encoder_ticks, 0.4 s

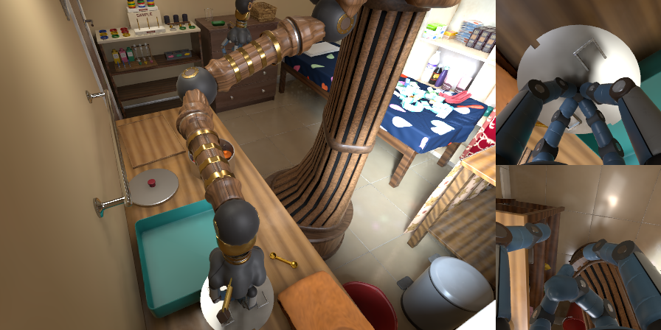R joints 75 108 -116 138 74 -56 -111, 480 -365 220, 14 -1 -99, -99 6 -14, 19, tips 0 -64 179, 23 0 179, 0 -26 113, -22 -1 179. L joints 28 74 97 90 -73 -82 101, 271 859 119, 0 2 -100, 75 66 1, 11, tips 0 17 178, 17 0 179, 0 -14 178, -14 0 178. Torso joints 377. Base. Camera 215 1134 798, 9 -73 -67, -99 -14 1
2899,3282,724,3615,2895,1413,780,19,0,-64,179,23,0,179,0,-26,113,-22,-1,179,2372,2889,3156,3069,1218,1112,3197,11,0,17,178,17,0,179,0,-14,178,-14,0,178,377,0,0,2048

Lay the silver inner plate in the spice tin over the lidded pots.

2900,3281,722,3615,2892,1414,780,19,0,-64,179,23,0,179,0,-26,113,-22,0,179,2218,2891,3190,3232,1231,1091,3185,0,0,4,170,-6,1,165,1,6,166,6,0,165,378,0,0,2048
